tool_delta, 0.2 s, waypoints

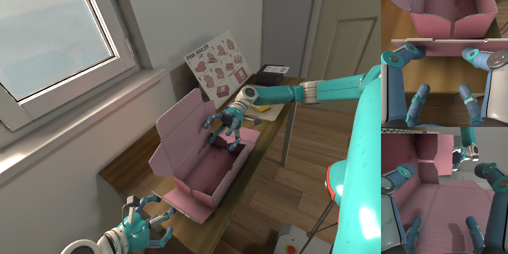R 13 423 458, -60 14 -79, -62 -71 34, 98, tips 0 -56 123, 56 0 123, 0 56 123, -58 0 123. L -172 470 235, 49 57 66, 81 -58 -10, 65, tips 0 39 123, 40 0 123, 0 -40 123, -39 0 123. Base. Camera 1273, -13 61 78, 98 20 0

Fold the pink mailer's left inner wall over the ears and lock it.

R492491502499501499503t500497500i500500500m500500500r496500499 L547546542500499499501t500501500i500500500m500500500r500500500 B500500500
